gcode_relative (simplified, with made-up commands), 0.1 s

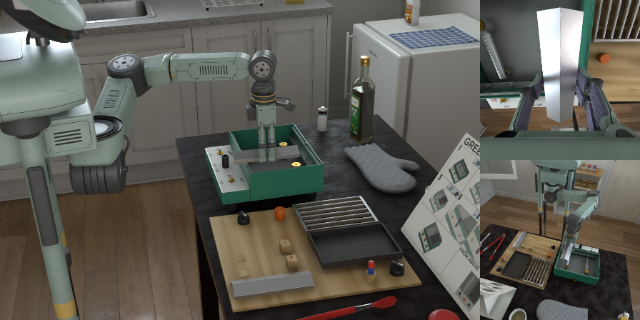R 690 187 153, -1 -1 -100, -16 -99 1, 55. Base. Camera 150 -1312 939, 27 85 -45, 95 -31 -4

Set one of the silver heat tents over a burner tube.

G91 G1 X9.7 Y21.9 Z0.0 A-0.1 B0.0 C0.3 S45.8
